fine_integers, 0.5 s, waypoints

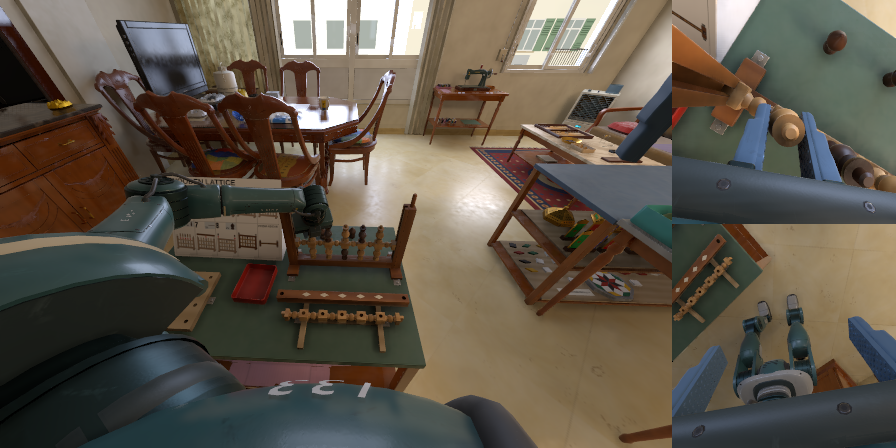R 393 -138 590, 0 0 -100, 0 -100 0, 110. L 522 391 160, 27 32 -91, 74 -67 -1, 25. Base. Head 31 41. Camera 102 44 662, 65 39 -65, 52 -86 0
39307,-13779,58998,-31412,-2,-7,11000,52154,39084,15990,-26456,-11742,-5791,2525,0,0,0,5410,7073

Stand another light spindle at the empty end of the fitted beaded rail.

39321,-13790,58979,-31413,-2,-6,11000,52160,39089,15983,-26463,-11742,-5779,3825,-18,12,2,5404,7073
